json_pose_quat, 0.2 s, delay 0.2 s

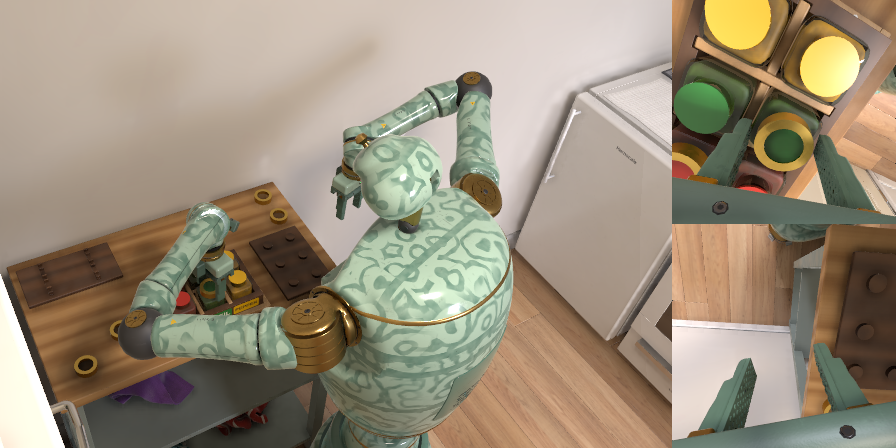R 363 -238 992, 1 1 -100, 0 100 1, 53. L 438 149 945, 0 0 -100, -100 4 0, 57. Base. Camera -378 824 2238, 41 -57 -71, -74 -66 10
{"right": {"position": [0.363, -0.238, 0.992], "rotation": [0.003, -0.001, 1.000, 0.006], "gripper": 0.053}, "left": {"position": [0.438, 0.149, 0.945], "rotation": [0.001, 0.693, -0.721, 0.000], "gripper": 0.057}, "base": [0.000, 0.000, 0.000]}

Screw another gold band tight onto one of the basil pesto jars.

{"right": {"position": [0.363, -0.237, 0.992]}, "left": {"position": [0.438, 0.149, 0.946], "rotation": [0.002, 0.869, -0.494, 0.000]}, "base": [0.000, 0.000, 0.001]}
